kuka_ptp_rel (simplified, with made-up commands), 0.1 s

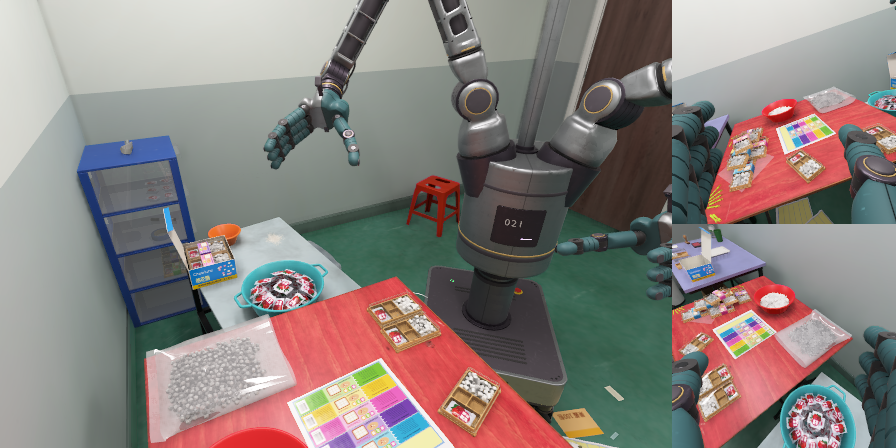R joints 80 0 4 131 78 56 -54, 431 -621 545, 86 7 -50, 7 -100 -1, 202, tips 0 -119 232, 37 116 235, 0 116 235, -37 116 235. L joints 34 42 0 133 91 70 -115, 584 98 431, 56 -82 -7, -80 -52 -30, 170, tips 0 93 243, 37 -105 240, 0 -105 240, -37 -105 240. Torso joints 49. Camera 1384 -267 890, -84 -25 -49, -28 96 -1

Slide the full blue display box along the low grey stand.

L: GRIP(0.0)
L: SET_thumb({thumb_x 0.0, thumb_y -33.0, thumb_z -17.3})
L: SET_index({index_x 0.0, index_y 16.9, index_z -1.6})
L: SET_middle({middle_x 0.0, middle_y 16.9, middle_z -1.6})
L: SET_ring({ring_x 0.0, ring_y 16.9, ring_z -1.6})
